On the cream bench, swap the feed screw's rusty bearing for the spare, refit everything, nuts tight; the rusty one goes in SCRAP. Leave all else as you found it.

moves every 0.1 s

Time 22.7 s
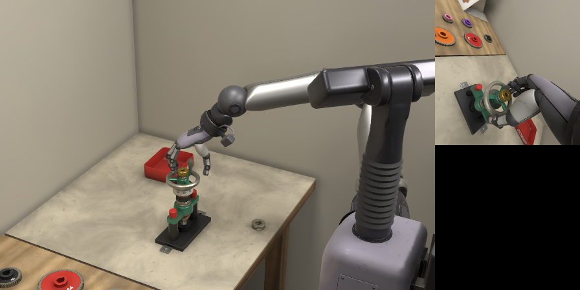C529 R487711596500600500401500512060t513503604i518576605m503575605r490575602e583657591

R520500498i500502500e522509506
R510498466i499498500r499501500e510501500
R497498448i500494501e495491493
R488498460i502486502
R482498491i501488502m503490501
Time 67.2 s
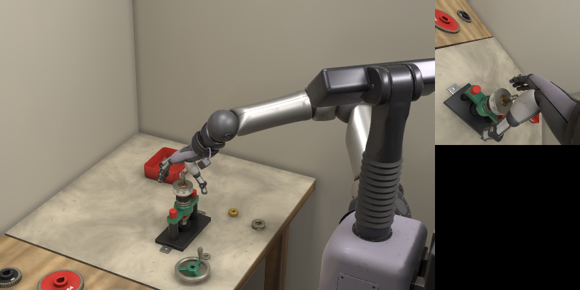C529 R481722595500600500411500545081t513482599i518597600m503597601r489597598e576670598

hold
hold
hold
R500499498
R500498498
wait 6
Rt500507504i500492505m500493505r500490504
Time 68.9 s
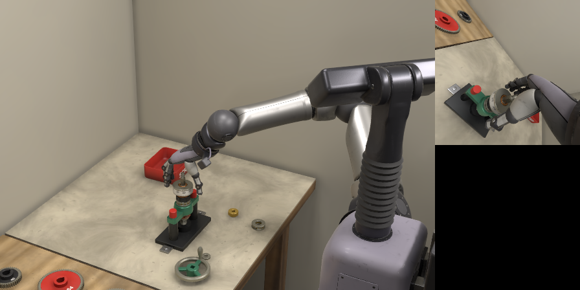C529 R481722595500600500411500545069t513497604i518577606m503580605r489580602e576670598

Rt500501500i500493499m500488500r500488500
Rt500507500i500490499m500488500r500488500
Rt500513500i500489500m500488500r500489500
Ri500490500m500495500r500495500
Rt500512500i500501500m500501500r500496500
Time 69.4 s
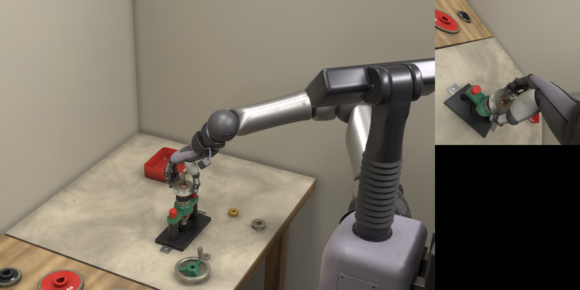C529 R481722595500600500411500545045t513508604i518566605m503565606r489563602e576670598

Rt499500500i500499500m500499500r500497500
Rt500512499i500492499m500494499
Rt502524496i499483497m500489498
Rt503533491i499479495m501487496
hold
Rt503534490i499478494m501486496r500497500
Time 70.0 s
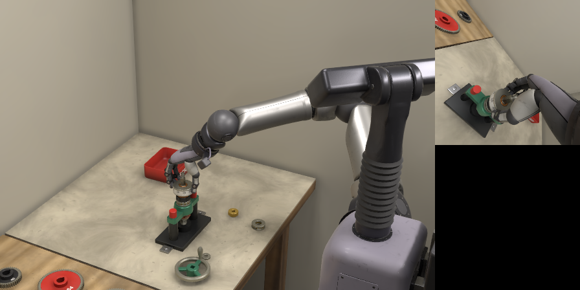C529 R481722595500600500411500545041t513511604i518565605m503564605r489560602e576670598

hold
hold
hold
R500494499
R500484499
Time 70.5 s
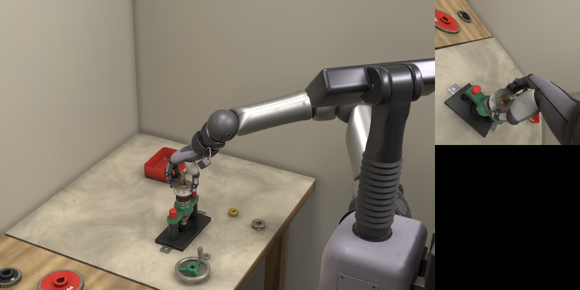C529 R481722595500600500411500545041t513511605i517565605m503564606r489557602e576670598

R500474499
R500467498
R500465498
R500465498
R502466497e502494496
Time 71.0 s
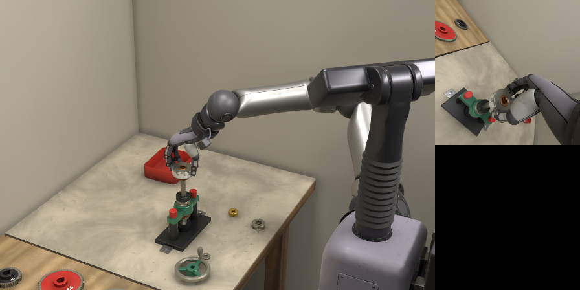C529 R481709595500600500411500545041t513511605i517565605m503564606r489557602e577666596

R507467495
R518477490
R532493484500499500500
R541513479
R543531478500498500500
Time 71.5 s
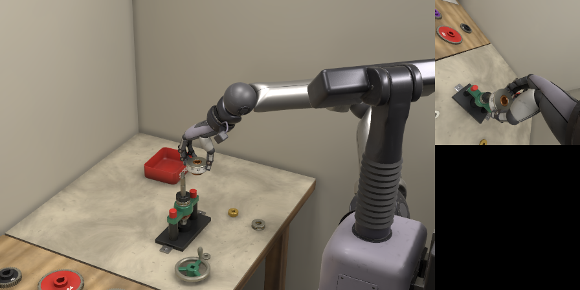C529 R492705590500600500410500545041t513511605i517565605m503564606r489557602e585667597

R539544479
R532553482500498499500e524534513
R524557485500498499500
R518559489t501533490i500478494
R512556492500498500500
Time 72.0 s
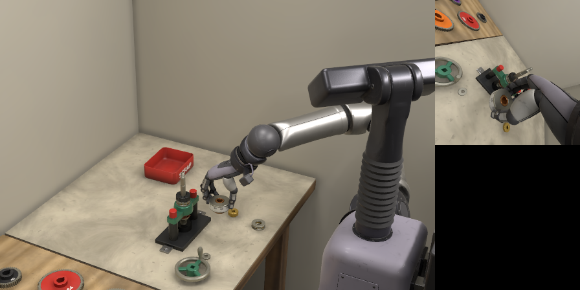C529 R503728584500600500409500542041t513511605i517565605m503564606r489557602e594679602

R507551494
R504545496
R502538498
R501530498
R501523499
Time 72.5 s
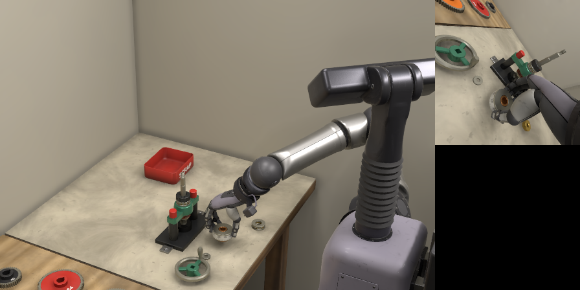C529 R505746583500600500409500541041t512511604i518565605m503564606r489557602e594685604

R500515499
hold
hold
Rt504534490
hold
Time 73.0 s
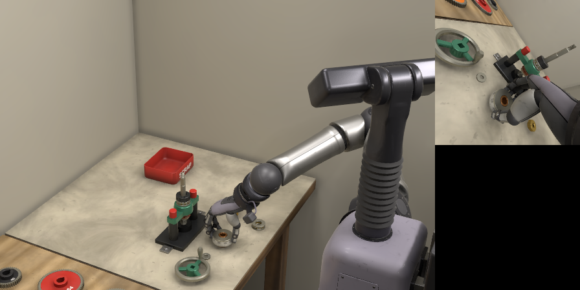C529 R505749583500600500409500541041t512511604i518565605m503564606r489557602e593686604

hold
R500499499t501518497i500489498m500493498
Rt499500500i500499500m500500501
Rt499499500i500501500m500502500r500502500
Rt500498500i500503500m500503500r500503500
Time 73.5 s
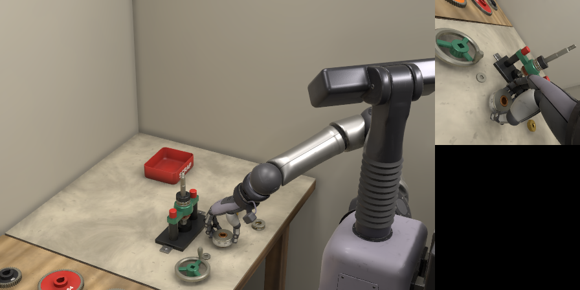C529 R505749583500600500409500541045t512508605i518566605m503566606r489558602e593686604

Rt500497500i500504500m500504500r500505500
Rt500493500i500508500m500507500r500512500
Ri500508500m500508500r500514500
Rt501497500i499505500m500506499r500512500
hold
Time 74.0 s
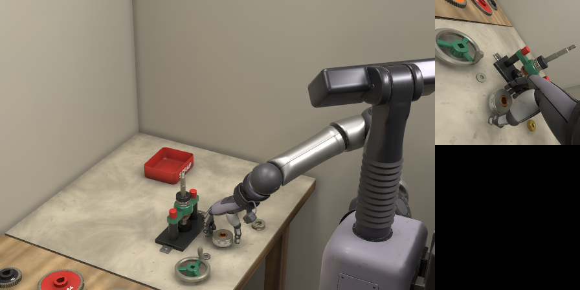C529 R505749583500600500409500541060t512502605i518575605m503574606r489573602e593686604

Rt501501500
R500493499t500501500
R500482499t500501500
R499468499500503500500
R498455500500506500500
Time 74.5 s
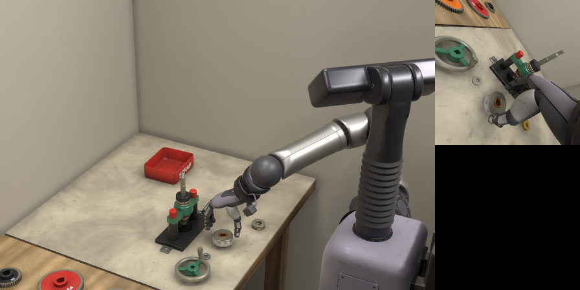C529 R505742583500600500410500543059t513503605i517575605m503575605r489574602e594685603

R495444501500510500500e498480494
R492437503500512500500e492473491
R487434505500514500500e487467489
R480434508500514500500e481462486
R472440512500515500500e473461484
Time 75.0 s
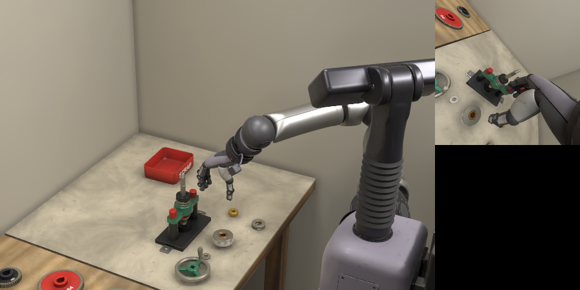C529 R500717585500600500419500559059t513503605i517575605m503575605r489574602e591673600

R462448517500514500500e465463482
R455466520500514500500e458470483
R452491522500514500500e454481485
R460516518501512500500e460493491
R475536511e473504499
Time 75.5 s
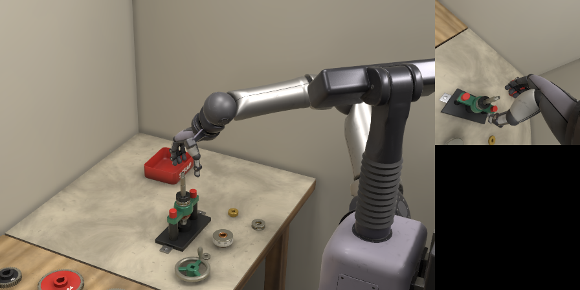C529 R483710594501600500432501573059t513503605i517575605m503575605r489574602e574662593

R490545505
R498545501
R501539499
R500532498
R500522499
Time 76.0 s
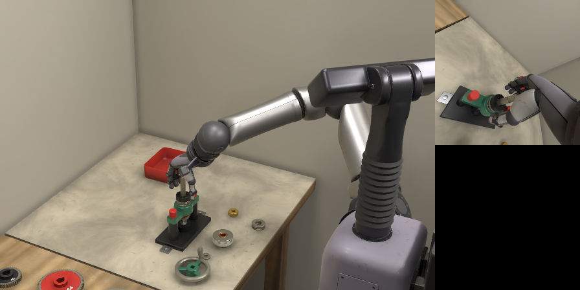C529 R481726595501600500433500574059t513503605i517575605m503575605r489574602e569666595

R500512499
hold
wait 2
Rt500504500i500496500m500496500r500496500
Rt500505500m500495500r500495500
Ri500496500m500495500
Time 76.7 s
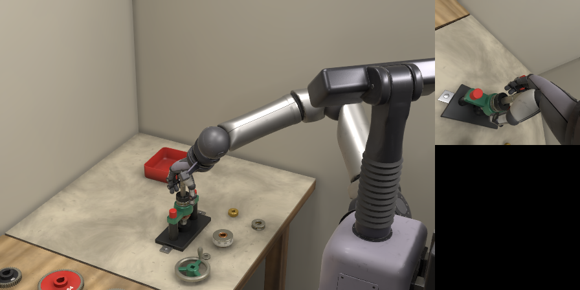C529 R481728595500600500433500574053t513506605i517572605m503572605r489572602e569666595

Rt500504500i500495500m500495500r500495500
Rt500504500m500495500r500495500
Rt500504500i500495500m500495500r500495500
Rt500504500i500495500m500495500r500495500
Rt500504500i500495500m500495500r500495500
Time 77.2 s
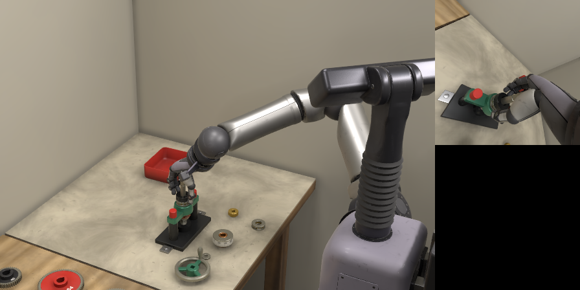C529 R481728595500600500433500574041t513512605i517566605m503565605r489565602e569666595

Rt500504500i500495500m500495500r500495500
Rt500504500i500495500m500495500r500494500
Rt500504500i500495500m500495500r500494500
Rt500504500i500495500m500495500r500494500
Rt500499500m500495500r500494500
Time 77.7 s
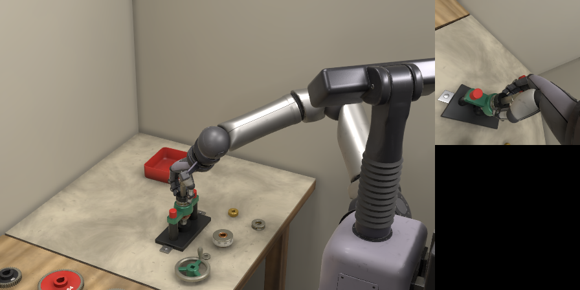C529 R481728595500600500433500574030t513516605i517559606m503558605r489556602e569666595

Rt500509498i500495498m500498499r500497500
Rt502526492i500486495m501494497
Rt504540483i500478492m501490496
R501499498500498500500t505542480i499476491m501488495
R500499499500486500500t503536486i499479493m500489496r500499500
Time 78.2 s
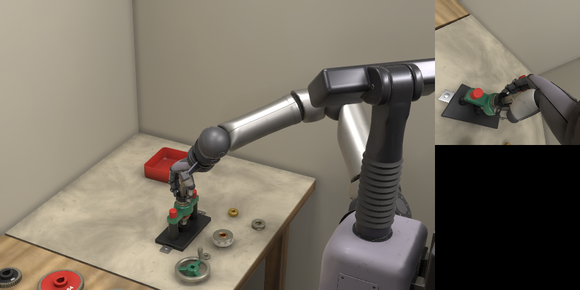C529 R481729595501600500433500574026t514519604i518558605m504558605r489553602e569666595

R500499499500473500500t503533487e518515511
R500499500500464500500t502529489i501481494m501490496
R499499499499459500500t500533486i499478492m501489496
R498499498500458500500t498536484i499475491m501489496
R498499497500459501500t496540480i499473489m501489495
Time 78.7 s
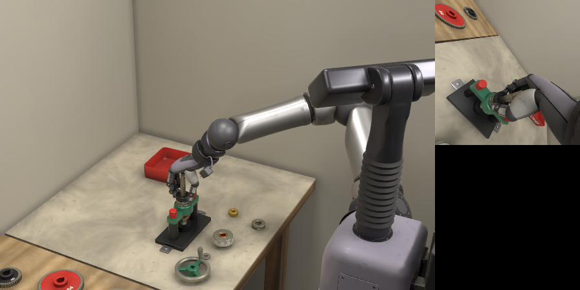C529 R482728595501600500407501536025t520520604i518559605m502555605r489552602e576673600

R499499497500470501500
Rt496540480m502489495
Ri494476490m502487495
hold
hold
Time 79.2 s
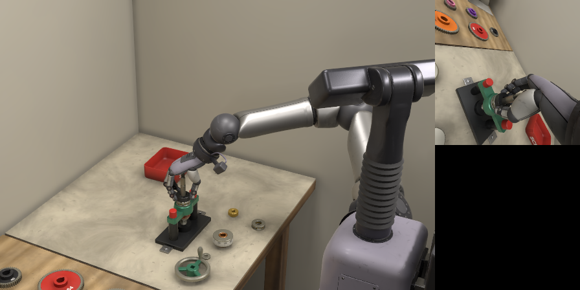C529 R481728594500600500400500510026t511520604i519557605m504558605r489552602e578676601

hold
R500500500t506540480m501484494
hold
hold
hold
R500500499500500500500
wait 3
Rt505530489i500482494m500488496
Rt501509498i500495499m500496499
Rt500499500i500501500m500501500r500501500
Rt500498500i499502500m501502500r500503500
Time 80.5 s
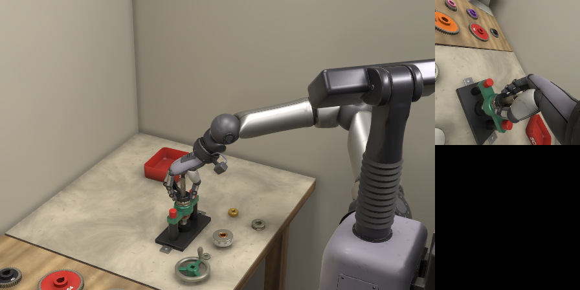C529 R481728594500600500400500510028t511518604i519558606m502559606r489552602e578676601

Rt500497500i499503500m501503500r500504500
Rt500496500i499504500m501504500r500506500
R500499499t501488499i499513499m500513499r500517500
Rt501486500i500514500m500514500r500516500
Rt501490500m500510500r500514500
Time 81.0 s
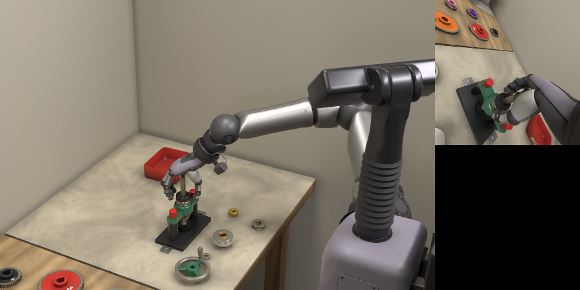C529 R481729594500600500400500510050t512508604i517570605m503571605r489567603e578676601

Rt501496500i500504500r500508499
R501499500500502499500
R505497504499508496500
R511495508498515492500
R515494509497519490500
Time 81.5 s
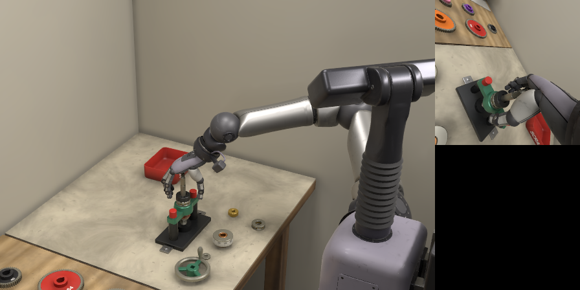C529 R483728595504600499402504517058t513504604i517574605m503575606r489575602e578675601

R516493509497520489500
R517493508497521488500
R515493503497519489500
R506495483498513492500
R494497462499507496500e482485490
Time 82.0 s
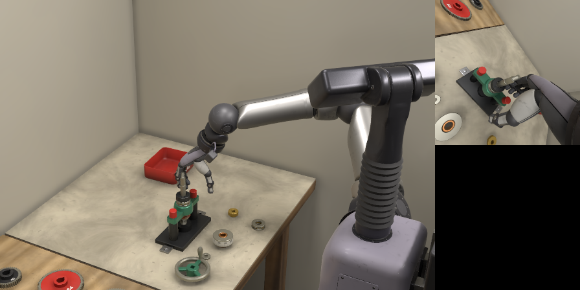C529 R490725597517598491412520543059t513504604i517576605m503575606r489575602e577670599

R479499449i501499500e469484486
R471500450i504493501e463486485
R476500480i504486502m502493500e474497493
R492501518i502495501m502491500r502495501e494509504
R515502545i501500500m501497499r502497501e521516514
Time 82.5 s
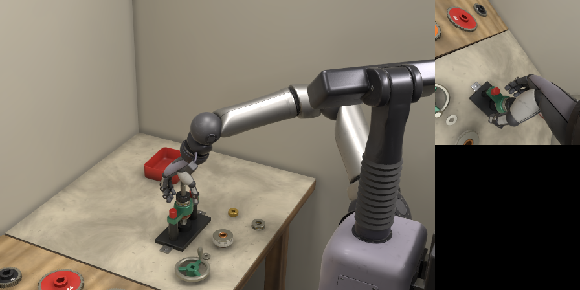C529 R481725587519598491413521545058t513504604i518573605m503575605r489576602e567666595

R533501542m501500500r501499501e538517516
R526499506m500501500
R507498471
R484499450
R472499451i502489502
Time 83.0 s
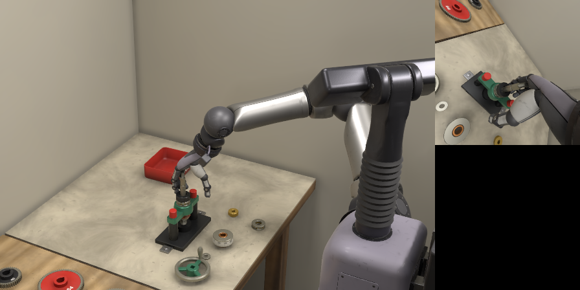C529 R487725591518598491413520546067t513504604i516585603m501582605r490575603e573667597

R477500481i502486502m502492500e474497493
R492500518i500495500m502491500r502493500e494509504
R516500544i501500500m500498500r501495500e521517514
R532501541i500502500r500499500
R525500506
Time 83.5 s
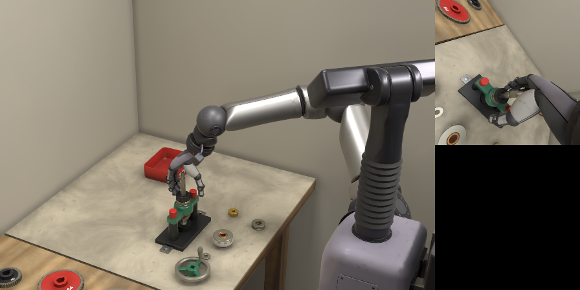C529 R486726596518598490413521544058t513504604i518575605m503574605r490574602e573669598

R507499471
R484499451
R473499451i502490501e466486485
R477500481i502486502e474497493
R492500518i501496501m503491501e494509504
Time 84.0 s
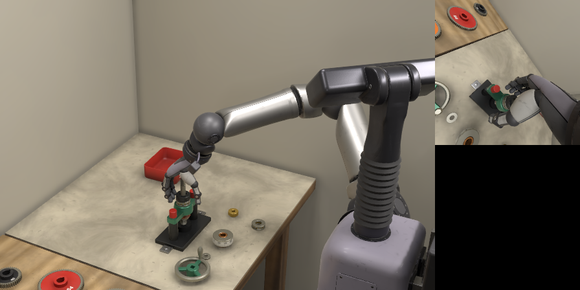C529 R482725585519598491413521545059t513504604i517574605m503576605r489579602e568666595

R516499544i501500500m501498500r501494500e521515513
R532500541r500499500e536516515
R525499506e525506508
R506499470e501494497
R484499450e476485488
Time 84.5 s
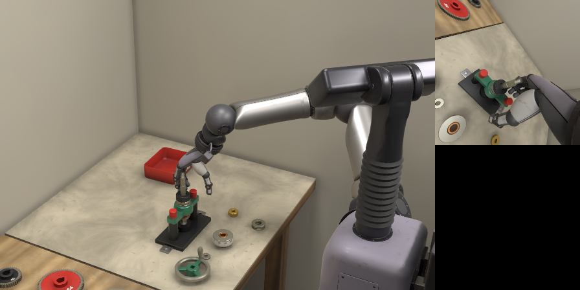C529 R489725595518598490413520545062t513504604i515583604m504574605r490575602e575669598

R473499451i502490502e466485484
R478500481i502486502e475495492
R492500518i501496501m502491501e494507503
R515500544i501500500m500498500r501494500e520515513
R532501540i500502500r500498500
